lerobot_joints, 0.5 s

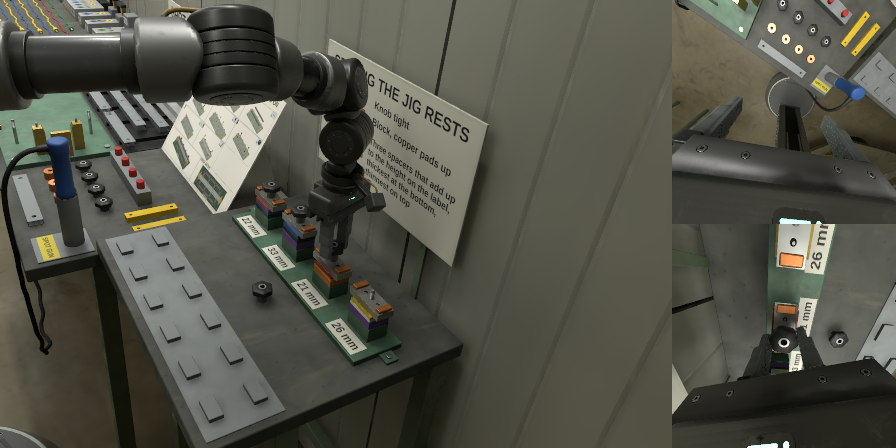R joints 102 46 -131 65 -64 21 -158, 573 -534 104, 0 0 -100, -100 3 0, 35. L joints 127 28 -88 136 -78 36 -157, 352 160 350, 0 0 -100, 0 -100 0, 110. Torso joints 789. Base. Camera -126 -1008 683, 70 48 -53, 61 -79 10
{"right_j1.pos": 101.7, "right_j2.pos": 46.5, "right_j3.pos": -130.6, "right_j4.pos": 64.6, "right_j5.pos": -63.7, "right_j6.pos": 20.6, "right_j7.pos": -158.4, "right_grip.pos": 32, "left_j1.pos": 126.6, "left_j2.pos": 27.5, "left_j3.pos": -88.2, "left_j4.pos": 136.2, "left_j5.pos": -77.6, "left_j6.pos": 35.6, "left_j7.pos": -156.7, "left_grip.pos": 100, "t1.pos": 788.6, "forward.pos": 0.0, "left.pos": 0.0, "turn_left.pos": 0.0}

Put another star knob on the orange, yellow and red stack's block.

{"right_j1.pos": 100.0, "right_j2.pos": 46.8, "right_j3.pos": -127.5, "right_j4.pos": 63.4, "right_j5.pos": -65.6, "right_j6.pos": 19.3, "right_j7.pos": -146.5, "right_grip.pos": 21, "left_j1.pos": 126.6, "left_j2.pos": 27.5, "left_j3.pos": -88.3, "left_j4.pos": 136.2, "left_j5.pos": -77.6, "left_j6.pos": 35.6, "left_j7.pos": -156.8, "left_grip.pos": 100, "t1.pos": 788.6, "forward.pos": 0.0, "left.pos": 0.0, "turn_left.pos": 0.0}
